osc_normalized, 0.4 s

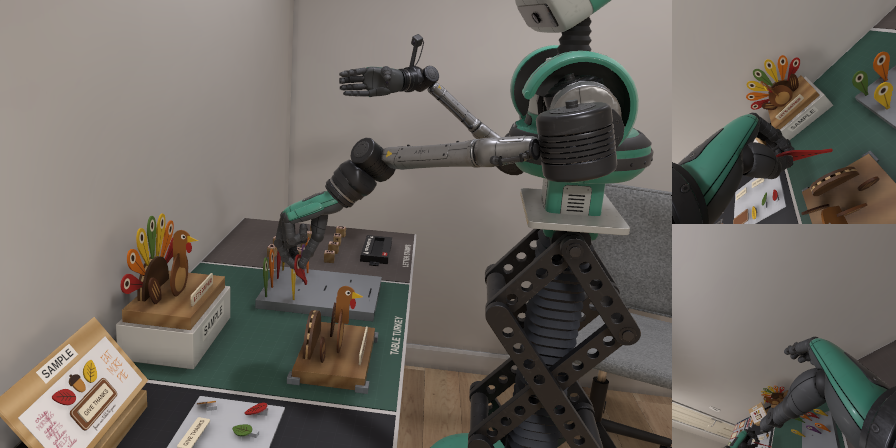R 470 -200 458, 16 99 -1, 99 -16 -5, 96, tips 15 -12 123, 21 106 124, 4 106 125, -13 107 122, -28 104 102. L 469 393 185, 6 13 -99, -100 -6 -7, 0, tips 14 -41 125, 23 -52 126, 6 -54 125, -10 -42 56, -22 -41 51. Base. Camera 202 1407 589, 19 -93 -30, -98 -21 5

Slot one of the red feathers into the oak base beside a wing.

[0.000, 0.000, 0.000, 0.000, 0.000, 0.000, -1.00, 0.000, 0.000, 0.000, 0.000, 0.000, 0.000, 0.000, 0.000, 0.000, 0.000, 0.000, 0.000, 0.000, 0.000, 0.000, -0.136, 0.505, -0.166, -0.338, -0.037, 0.008, 1.00, 0.000, 0.000, 0.000, 0.000, 0.000, 0.000, 0.000, 0.000, 0.000, 0.000, 0.000, 0.000, 0.000, 0.000, 0.000, 0.000, 0.000, 0.000]
